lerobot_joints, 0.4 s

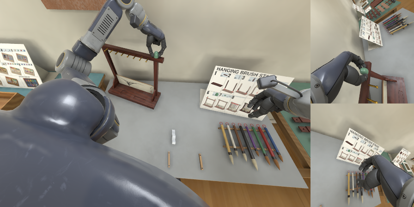R joints 49 90 -64 119 68 -98 63, 442 -159 340, -1 0 -100, 100 0 -1, 28, tips 15 25 125, 24 68 126, 6 68 126, -10 40 66, -22 39 60. L joints 64 86 -57 83 99 -89 -26, 506 309 369, 0 0 -100, -69 72 0, 18, tips 16 -30 124, 24 -62 125, 7 -64 125, -9 -41 57, -22 -41 52. Torso joints 568. Base. Head 34 57. Camera 91 40 675, 45 30 -84, 55 -83 0
{"right_j1.pos": 48.9, "right_j2.pos": 89.9, "right_j3.pos": -64.4, "right_j4.pos": 119.1, "right_j5.pos": 68.0, "right_j6.pos": -97.8, "right_j7.pos": 63.3, "right_grip.pos": 29, "right_thumb_x.pos": 15.1, "right_thumb_y.pos": 25.4, "right_thumb_z.pos": 124.7, "right_index_x.pos": 23.6, "right_index_y.pos": 68.3, "right_index_z.pos": 125.6, "right_middle_x.pos": 5.9, "right_middle_y.pos": 68.1, "right_middle_z.pos": 125.6, "right_ring_x.pos": -10.1, "right_ring_y.pos": 40.4, "right_ring_z.pos": 65.7, "right_little_x.pos": -21.6, "right_little_y.pos": 38.7, "right_little_z.pos": 59.7, "left_j1.pos": 64.0, "left_j2.pos": 85.8, "left_j3.pos": -57.1, "left_j4.pos": 82.9, "left_j5.pos": 98.9, "left_j6.pos": -89.0, "left_j7.pos": -26.0, "left_grip.pos": 19, "left_thumb_x.pos": 15.5, "left_thumb_y.pos": -29.8, "left_thumb_z.pos": 124.1, "left_index_x.pos": 23.7, "left_index_y.pos": -62.5, "left_index_z.pos": 125.2, "left_middle_x.pos": 6.5, "left_middle_y.pos": -63.6, "left_middle_z.pos": 124.9, "left_ring_x.pos": -9.5, "left_ring_y.pos": -40.7, "left_ring_z.pos": 57.1, "left_little_x.pos": -21.6, "left_little_y.pos": -41.0, "left_little_z.pos": 51.6, "t1.pos": 568.1, "forward.pos": 0.0, "left.pos": 0.0, "turn_left.pos": 0.0, "pan.pos": 33.5, "tilt.pos": 57.3}

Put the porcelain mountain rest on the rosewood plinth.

{"right_j1.pos": 48.9, "right_j2.pos": 90.1, "right_j3.pos": -64.2, "right_j4.pos": 119.2, "right_j5.pos": 68.2, "right_j6.pos": -98.0, "right_j7.pos": 63.4, "right_grip.pos": 29, "right_thumb_x.pos": 15.2, "right_thumb_y.pos": 25.3, "right_thumb_z.pos": 124.7, "right_index_x.pos": 23.6, "right_index_y.pos": 68.0, "right_index_z.pos": 125.8, "right_middle_x.pos": 5.9, "right_middle_y.pos": 68.2, "right_middle_z.pos": 125.6, "right_ring_x.pos": -10.2, "right_ring_y.pos": 40.4, "right_ring_z.pos": 65.6, "right_little_x.pos": -21.3, "right_little_y.pos": 38.8, "right_little_z.pos": 59.8, "left_j1.pos": 59.3, "left_j2.pos": 87.2, "left_j3.pos": -57.0, "left_j4.pos": 72.8, "left_j5.pos": 106.3, "left_j6.pos": -96.4, "left_j7.pos": -46.7, "left_grip.pos": 22, "left_thumb_x.pos": 15.5, "left_thumb_y.pos": -27.9, "left_thumb_z.pos": 124.2, "left_index_x.pos": 23.7, "left_index_y.pos": -64.3, "left_index_z.pos": 125.0, "left_middle_x.pos": 6.6, "left_middle_y.pos": -65.5, "left_middle_z.pos": 124.9, "left_ring_x.pos": -9.4, "left_ring_y.pos": -40.6, "left_ring_z.pos": 57.8, "left_little_x.pos": -21.3, "left_little_y.pos": -41.0, "left_little_z.pos": 51.6, "t1.pos": 567.4, "forward.pos": 0.0, "left.pos": 0.0, "turn_left.pos": 0.0, "pan.pos": 33.5, "tilt.pos": 57.3}
